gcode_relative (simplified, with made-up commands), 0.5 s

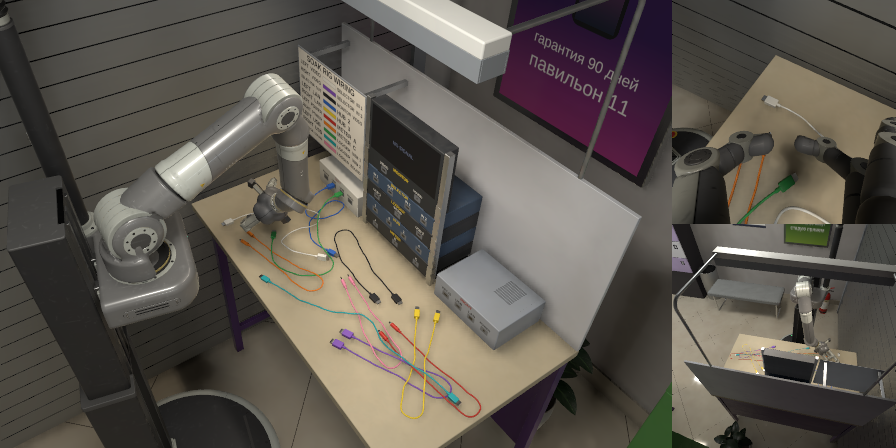R 384 387 83, -32 65 -69, 82 55 14, 24, tips 0 -25 158, 30 123 159, 0 23 160, -30 123 158. Camera 146 -994 1338, 25 68 -69, 94 -35 0

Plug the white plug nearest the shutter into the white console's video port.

G91 G1 X-19.5 Y28.9 Z0.9 A-0.4 B0.1 C20.3 S24.1
